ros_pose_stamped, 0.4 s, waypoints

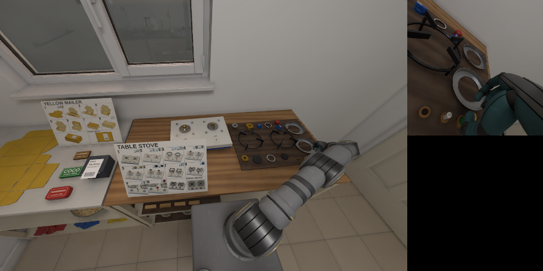R 402 -535 92, 3 -1 -100, 90 -42 3, 12, tips 14 22 90, 15 57 92, 5 37 63. Base. Head -6 49. Camera 17 149 753, 66 -6 -75, -10 -100 0
pose: {position: {x: 0.4016, y: -0.5350, z: 0.0917}, orientation: {x: 0.844, y: 0.536, z: 0.009, w: 0.012}}
gripper: {position: 0.0119}
thumb: {thumb_x: 0.0145, thumb_y: 0.0223, thumb_z: 0.0904}
index: {index_x: 0.0145, index_y: 0.0569, index_z: 0.0917}
middle: {middle_x: 0.0055, middle_y: 0.0367, middle_z: 0.0626}
base: {forward: 0.0000, left: 0.0000, turn_left: 0.000}
head: {pan: -0.099, tilt: 0.851}

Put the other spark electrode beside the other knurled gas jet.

pose: {position: {x: 0.4055, y: -0.5305, z: 0.0194}, orientation: {x: 0.844, y: 0.536, z: 0.012, w: 0.016}}
thumb: {thumb_x: 0.0143, thumb_y: 0.0228, thumb_z: 0.0909}
middle: {middle_x: 0.0047, middle_y: 0.0367, middle_z: 0.0625}
base: {forward: 0.0000, left: 0.0002, turn_left: 0.000}
